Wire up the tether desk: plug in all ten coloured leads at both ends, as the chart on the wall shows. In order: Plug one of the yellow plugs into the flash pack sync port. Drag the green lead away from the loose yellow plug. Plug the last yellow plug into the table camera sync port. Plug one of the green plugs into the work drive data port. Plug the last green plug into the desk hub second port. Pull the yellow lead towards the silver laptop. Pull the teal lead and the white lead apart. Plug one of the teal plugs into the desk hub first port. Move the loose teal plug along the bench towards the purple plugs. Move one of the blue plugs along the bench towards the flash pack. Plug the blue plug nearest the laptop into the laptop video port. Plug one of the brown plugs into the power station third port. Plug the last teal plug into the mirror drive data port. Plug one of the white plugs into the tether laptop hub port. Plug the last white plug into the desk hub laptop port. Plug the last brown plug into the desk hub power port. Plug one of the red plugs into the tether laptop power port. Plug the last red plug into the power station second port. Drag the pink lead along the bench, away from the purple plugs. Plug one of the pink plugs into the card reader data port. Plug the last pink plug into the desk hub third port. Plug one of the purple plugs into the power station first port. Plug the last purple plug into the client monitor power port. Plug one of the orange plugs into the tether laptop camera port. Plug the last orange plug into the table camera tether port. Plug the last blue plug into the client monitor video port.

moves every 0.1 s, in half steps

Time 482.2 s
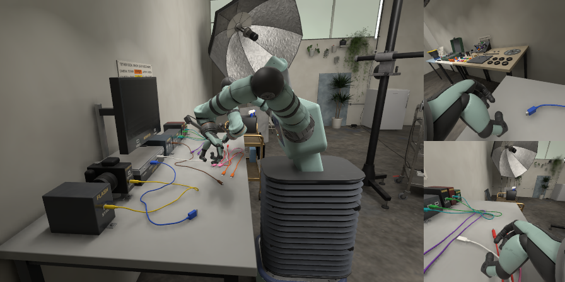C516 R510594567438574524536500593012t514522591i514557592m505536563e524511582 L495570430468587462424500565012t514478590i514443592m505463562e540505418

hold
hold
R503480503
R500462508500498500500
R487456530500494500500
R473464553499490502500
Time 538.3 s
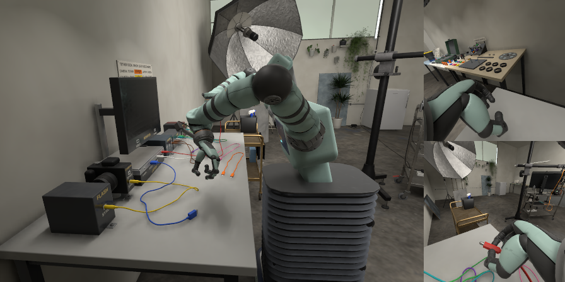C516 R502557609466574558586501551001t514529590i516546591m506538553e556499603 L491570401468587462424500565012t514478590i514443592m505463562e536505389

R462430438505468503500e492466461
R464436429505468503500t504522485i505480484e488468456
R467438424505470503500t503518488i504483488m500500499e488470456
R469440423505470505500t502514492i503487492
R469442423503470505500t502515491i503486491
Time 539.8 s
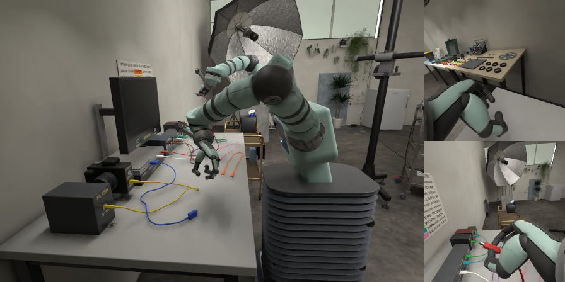C516 R481525567433567533544500590001t514528591i516546592m506538551e553483579 L491570401468587462424500565012t514478590i514443592m505463562e536505389

Rm500500501
hold
hold
hold
hold
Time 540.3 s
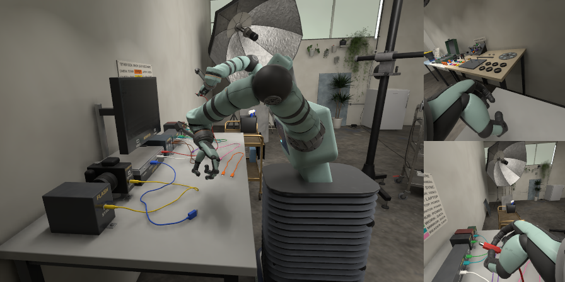C516 R481525567433567533544500590001t514528591i517546592m506538552e553483579 L491570401468587462424500565012t514478590i514443592m505463562e536505389

hold
hold
hold
R507500481500492500500
R511504458498486499500
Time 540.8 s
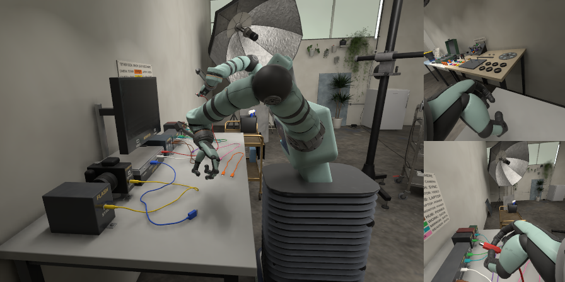C516 R482526564432567530541500591001t514528591i517546592m506538552e553483579 L491570401468587462424500565012t514478590i514443592m505463562e536505389

R518506435498480499500t502514492i501488492
R521508418499474498500t502516491i502486490
R522510411499472496500t503517490i502485489
R517510410499474496500t504519488i503483488e475504469
R511510410498476499500t504521486i504481486 L502496501
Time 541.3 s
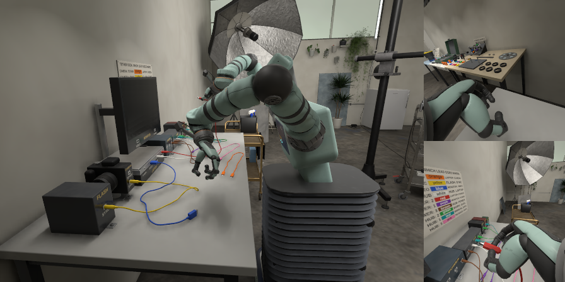C516 R486529540429569514518500598001t514528590i516546591m506538552e550482572 L491570401468587462424500565012t514478590i514443592m505463562e536505389

R504508408498476499500t504523484i505480484
R498506407499478496500t504524483i505479483
R492504409499482498500
R488504408498484499500
R484504409498486499500
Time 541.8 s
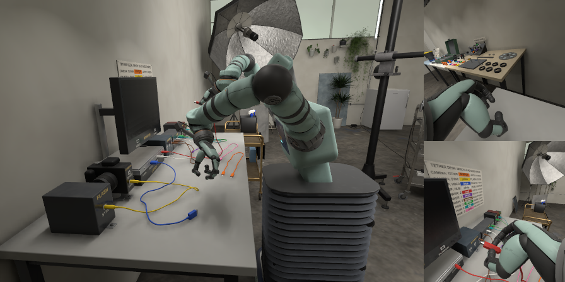C516 R483531513429570501501500600001t514529590i516546592m506538552e544484555 L491570401468587462424500565012t514478590i514443592m505463562e536505389

R482502418500488500500
R485502428500488500500
R489502443498490501500
R493500458498492501500
R497498480
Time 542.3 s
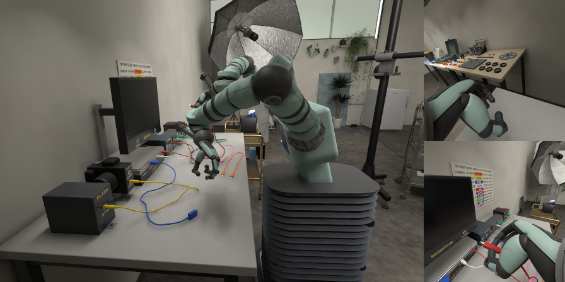C516 R479533496430571495493500600001t514529590i516546592m506538552e540487541 L491570401468587462424500565012t514478590i514443592m505463562e536505389

R501496496t503520487i504481486
Rt502516491i503485490m500500499
Rt501512493i502488493
Rt502512494i502489494
Ri502489493m500500501
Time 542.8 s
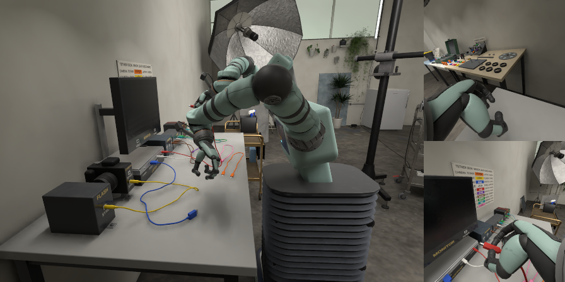C516 R479532496429571495492500600001t514528591i516546592m506538551e540488540 L491570401468587462424500565012t514478590i514443592m505463562e536505389

hold
hold
hold
hold
hold
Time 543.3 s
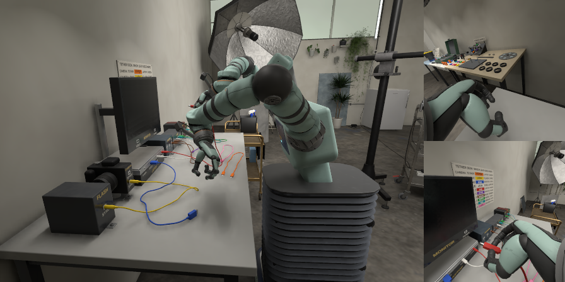C516 R479532496429571495493500600001t514528591i516546592m506538552e540488540 L491570401468587462424500565012t514478590i514443592m505463562e536505389

hold
hold
R497504497500492500500
R491512488499484498500
R482520480499476498500
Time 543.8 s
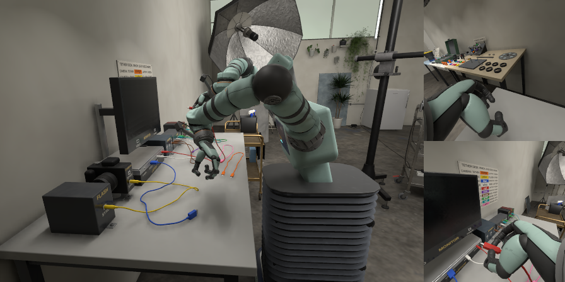C516 R477535493431571489484500599001t514528591i516546592m506538552e539489541 L491570401468587462424500565012t514478590i514443592m505463562e536505389

R479526475501468498500e465530516
R476528473501466498500t502515492i503487492
R476530471499466498500t502517490i503485490
R476536471499464498500t503519488i504483488
R476544473501466498500t503521486i504481486
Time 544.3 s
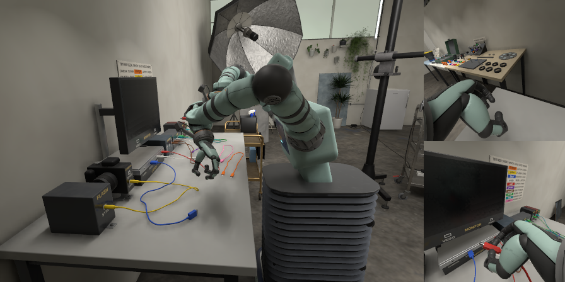C516 R470545485440573469454500589001t514528590i516546592m506538552e530497545 L491570401468587462424500565012t514478590i514443592m505463562e536504389

R476560482503474495500t504523484i505480484
R480578495503482495500t504524484i505479483
R491584521503502495500
R502580547503522495500t504522485i505480484
R508560566501530496500t504519488i504483488
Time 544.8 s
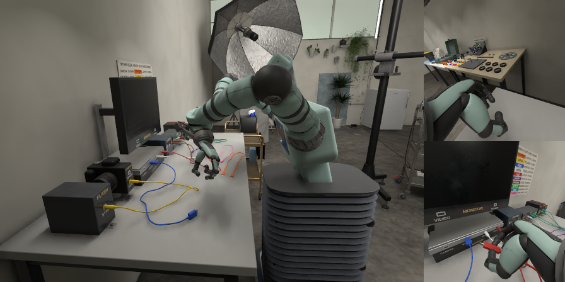C516 R467567490443577471455500589001t514529590i516546592m506538552e523507546 L491570401468587462424500565012t514478590i514443592m505463562e536504389

R509544580501534496500t504521486i504481486
R510532591501536496500t504523484i505480484
R508526593501534498500t504524483i505479483
R507524595501534498500
R506522598501536496500e495512543
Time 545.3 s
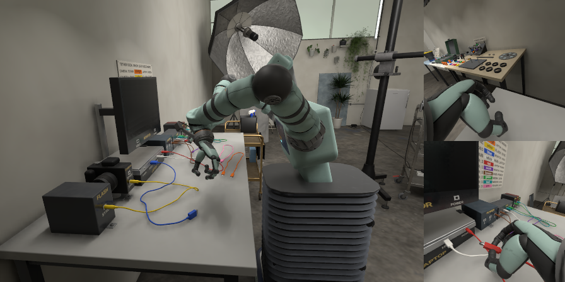C516 R468576515439579490485501599001t513529590i516546592m506538552e522508555 L491570401468587462424500565012t514478590i514443592m505463562e536504389

R500522599501532496500e494518547
R494524599501528498500e496520553
R485522597501522498500
R477522597501516498500t505522485i505480485
R470524595501512498500t504518488i504483488m500500499
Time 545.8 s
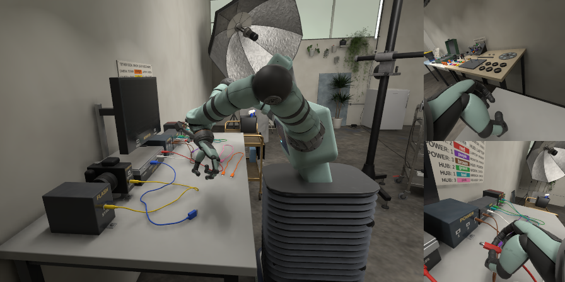C516 R464583543441581504507500600001t513529590i516546592m506538552e522513570 L491570401468587462424500565012t514478590i514443592m505463562e536505389

R462526589499510498500t504514492i503487492
R450530578499508498500t503514492
R442534563501508498500t503517490i503485490
R447528541501506498500t503519488i504483488m500500501
R460520521500504500500t504521486i505481486
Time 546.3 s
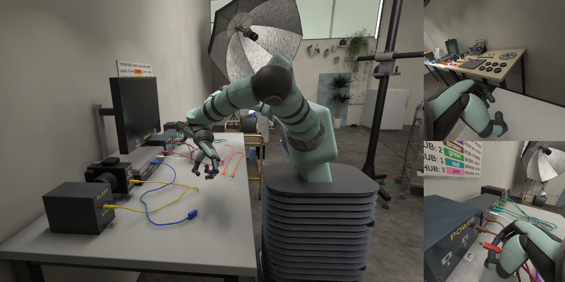C516 R450592560444582508514500599001t514528590i516546592m506538552e520522577 L491570401468587462424500565012t514478590i514443592m505463562e536505389

R475510509t504523484i505480484
R488502503t504524483i505479483
R496498501t504522485i505480485
R501498502t503519488i504483488m500500499
Rt503515492i503487492
Rt502512494i502489494
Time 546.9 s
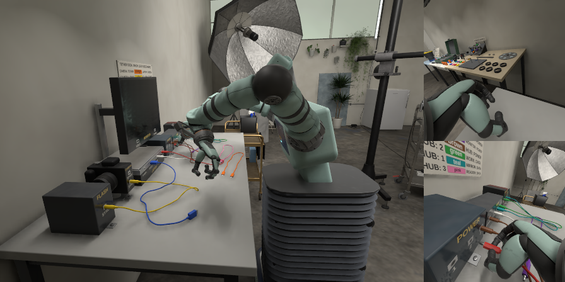C516 R447594561444582508514500599001t514529590i516546592m506538552e519525576 L491570401468587462424500565012t514478590i514443592m505463562e536505389

hold
Ri502489493m500500501
hold
hold
R517488495
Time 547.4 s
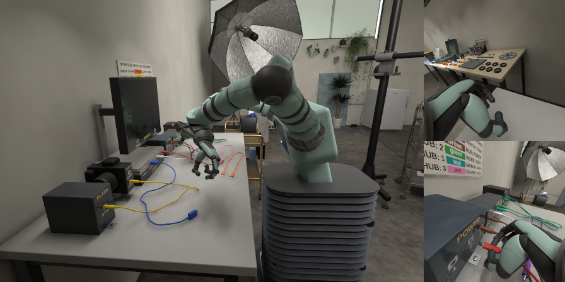C516 R447594561443582508514500599001t514528591i517546592m506538552e519525576 L491570401468587462424500565012t514478590i514443592m505463562e536505389

R534478489500498500500
R553458480500492500500t503514492i502488492
R566440468501490502500t503516491i502486491
R564428460499488504500t503519489i503484489
R554422454499486502500t503521487i504482487
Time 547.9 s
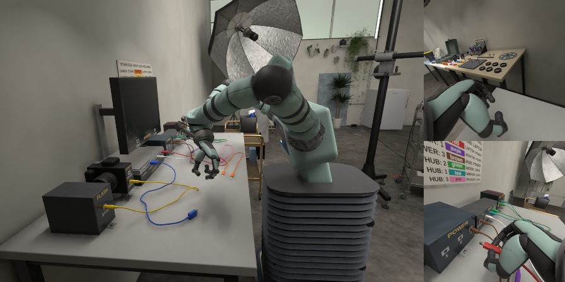C516 R461581553441581504507500600001t514528590i516546592m506538553e525513579 L491570401468587462424500565012t514478590i514443592m505463562e536505389

R547418452501486502500t504522486i505481485
R543416453501486504500t504524483i505479482
R543416453499486504500
R545416451499486504500
R540418448499486504500
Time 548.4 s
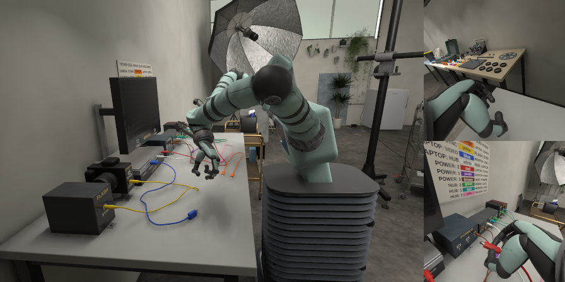C516 R473559539438578495493500600001t514529590i516546592m506538553e534498577 L491570401468587462424500565012t514478590i514443592m505463562e536505389

R534420443499484504500
R523426432501480504500
R512434422499478504500t503520487i504481486
R500444415499478502500t502516490i503485489m500500499
R489454412499476502500t502513493i502488493e486500454
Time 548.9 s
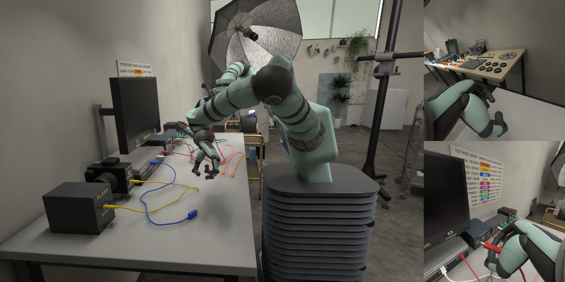C516 R477540519437576484475500597001t514529590i516546592m506538552e539489568 L491570401468587462424500565012t514478590i514443592m505463562e536505389

R484458409497474505500t503515491i503486491
R482458410497474505500t503518489i503484488
R482458410497476505500t504520487i504482486m500500501
R482458410497476505500t504522486i505480485
R484458409497474505500t504524484i505479483
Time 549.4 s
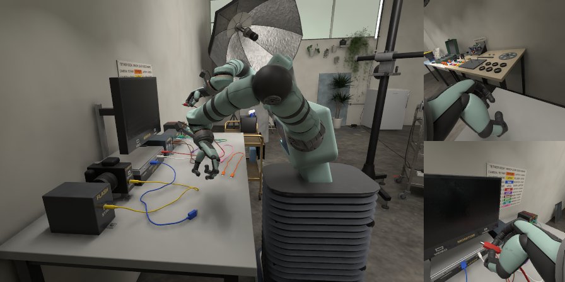C516 R471529492441574468453500588001t514529590i516546592m506538552e536490553 L491570401468587462424500565012t514478590i514443592m505463562e536505389

R482458412497474505500
R484462424497478505500
R487470435495480505500
R491476451495484503500
R494480462497488503500
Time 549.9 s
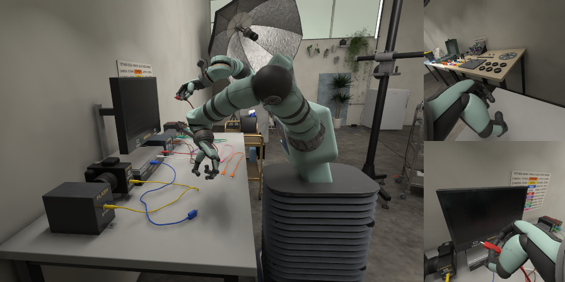C516 R467521471446572456437501578001t514529590i516546592m506538553e535493541 L491570401468587462424500565012t514478590i514443592m505463562e536505389

R495484474499492502500
R498488484499494502500
R500494492t504522485i505480484
Rt504518489i504483488m500500499
Rt503514492i503487492
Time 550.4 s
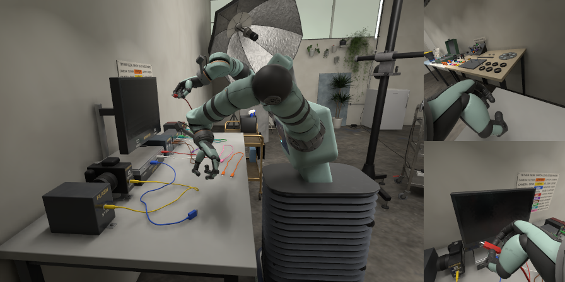C516 R466519466447571453433500575001t514529590i516546592m506538552e534494538 L491570401468587462424500565012t514478590i514443592m505463562e536505389

R503496503t502512494i502489494
hold
Ri502489493
hold
R503496503
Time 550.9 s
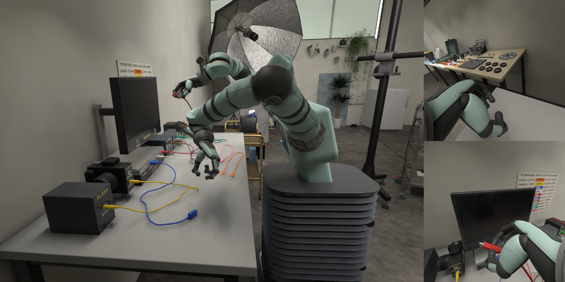C516 R466519466447571453433500575001t514528591i517546592m506538552e534494538 L491570401468587462424500565012t514478590i514443592m505463562e536505389

hold
hold
hold
hold
hold
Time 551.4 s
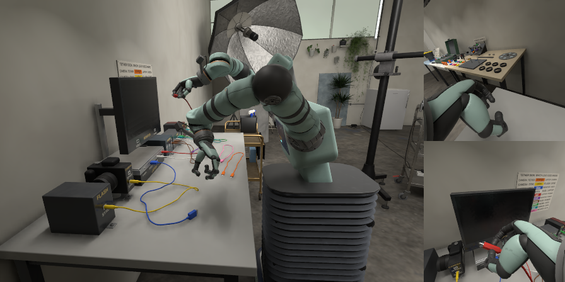C516 R466519466447571453433500575001t514528591i517546592m506538552e534494538 L491570401468587462424500565012t514478590i514443592m505463562e536505389

hold
hold
hold
hold
hold
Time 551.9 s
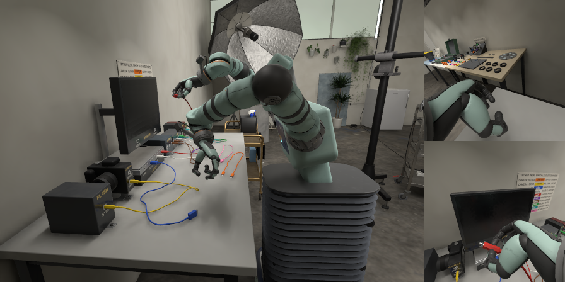C516 R466519466447571453433500575001t514528591i517546592m506538552e534494538 L491570401468587462424500565012t514478590i514443592m505463562e536505389

R503516505502498499500
R505538509501494498500
R504558514501492498500
R504574515503490497500t503515492i502487491m500499501
R505582517503488497500t503517490i502485489
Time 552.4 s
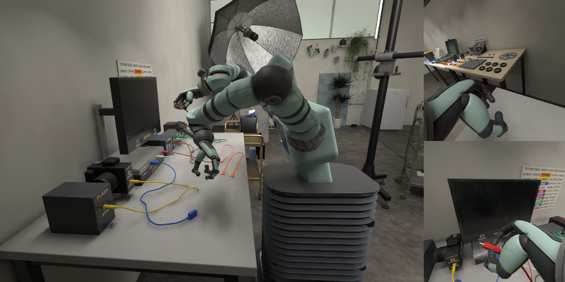C516 R466532469451572451429500570001t514528591i516546592m506538552e530497543 L491570401468587462424500565012t514478590i514443592m505463562e536505389

R505584517503488497500t504519488i503483487e466540528
R504584515503490497500t504521487i504481486e465546524
R504582515503490495500t505523484i505480484e470542520
R504574515503490495500t505524484i505479483
R506566513503490497500
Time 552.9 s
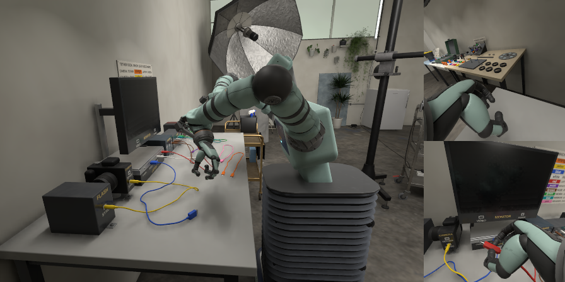C516 R467556472459575449422500563000t515529590i516546591m506537553e523507550 L491570401468587462424500565012t514478590i514443592m505463562e536505389

R505552511504492499500
R503538510501494498500t503521487i504482486
R503520505t503522486i505481485
hold
hold
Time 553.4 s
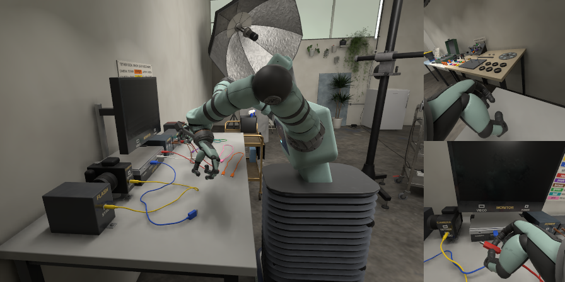C516 R468565474462577448419500559000t515529590i516546591m506537553e520512552 L491570401468587462424500565012t514478590i514443592m505463562e536505389

hold
R496492518501508502500
R488488534501516502500
R484484548500524500500
R479480562498532501500
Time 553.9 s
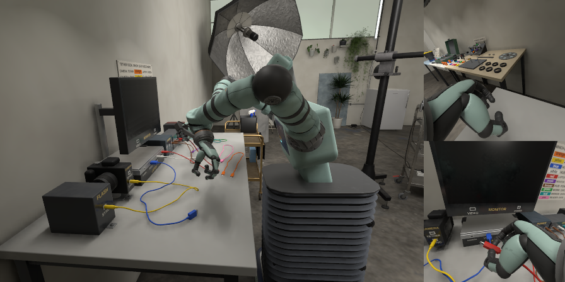C516 R465564480456577453426500568000t515529590i516546591m506537553e521510553 L491570401468587462424500565012t514478590i514443592m505463562e536505389

R476478566499534502500t504523485i505480484
R476480566501536502500t504524484i505479483
R479484570501536502500
R482490573501536502500
R486496578502536499500
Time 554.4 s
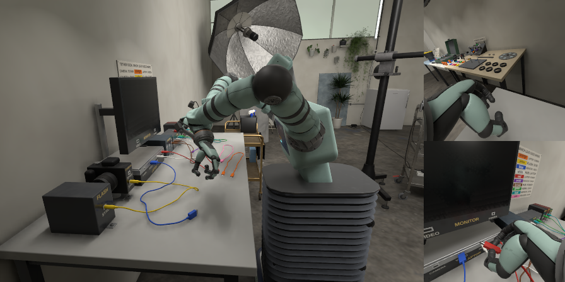C516 R458560500442575469453500588000t514529590i516546591m506537553e524506557 L491570401468587462424500565012t514478590i514443592m505463562e536505389

R489504582501534498500
R495516588501534498500
R499528596501534498500
R501532597501534496500
R505536594503532495500
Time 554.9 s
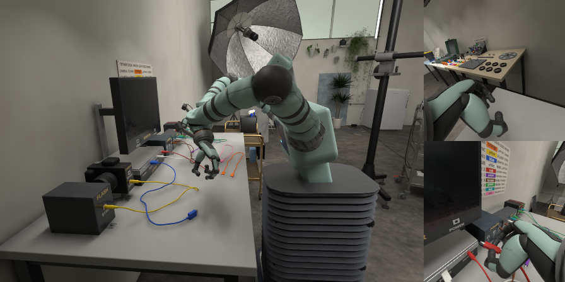C516 R456566526437577489484500599000t514529590i516546591m506537553e524506565 L491570401468587462424500565012t514478590i514443592m505463562e536505389

R504544590503528495500
R501550589500524494500
R498554585500520494500
R495558582500518494500e489542536
R482562573499514490500e486550531
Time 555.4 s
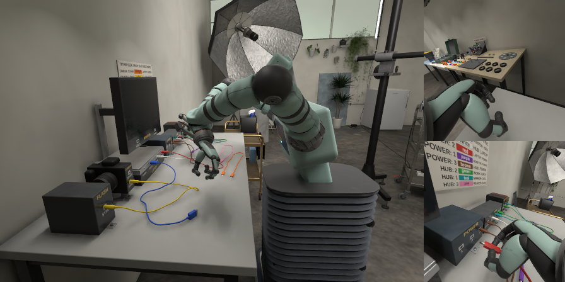C516 R456581550441581504506500600000t514529590i516546591m506537553e523514575 L491570401468587462424500565012t514478590i514443592m505463562e536505389

R472562564498512486500e481554513
R468546544500508485500e481546499
R469528523499502488500
R480514510498500494500
R491506505499500498500
